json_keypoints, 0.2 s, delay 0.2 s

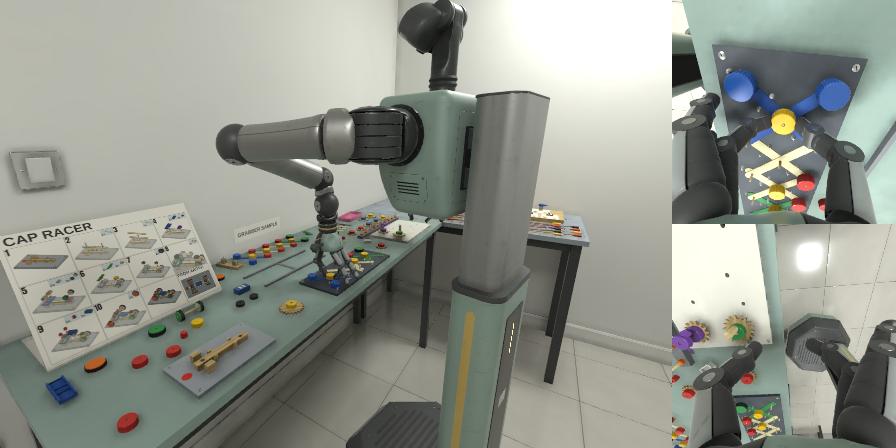R 348 -445 112, 1 0 -100, -98 -20 -1, 51, tips 0 -35 145, 23 100 131, 0 33 147, -23 102 129. L 343 107 27, -4 -1 -100, 98 21 -4, 22, tips 0 20 143, 23 -78 145, 0 -20 145, -23 -88 140. Base. Camera -343 751 460, 69 -67 -27, -70 -71 -1
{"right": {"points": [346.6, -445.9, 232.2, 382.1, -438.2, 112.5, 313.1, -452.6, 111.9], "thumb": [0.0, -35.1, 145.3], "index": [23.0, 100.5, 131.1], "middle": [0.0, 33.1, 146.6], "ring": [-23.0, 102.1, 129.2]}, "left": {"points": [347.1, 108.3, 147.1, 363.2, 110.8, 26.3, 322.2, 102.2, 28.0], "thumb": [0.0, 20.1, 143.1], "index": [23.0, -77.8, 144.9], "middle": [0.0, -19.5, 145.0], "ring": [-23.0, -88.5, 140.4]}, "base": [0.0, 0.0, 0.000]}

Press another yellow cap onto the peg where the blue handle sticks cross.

{"right": {"points": [347.4, -445.6, 231.9, 383.1, -438.0, 112.2, 313.2, -452.6, 111.6], "thumb": [0.0, -35.2, 144.6], "index": [23.0, 102.8, 128.9], "middle": [0.0, 33.1, 146.3], "ring": [-23.0, 101.6, 129.8]}, "left": {"points": [346.9, 109.0, 129.7, 355.1, 110.3, 9.2, 329.0, 104.7, 10.4], "thumb": [0.0, -14.6, 123.1], "index": [23.0, -77.4, 145.1], "middle": [0.0, 30.8, 109.0], "ring": [-23.0, -89.3, 139.9]}, "base": [0.0, -0.2, 0.000]}
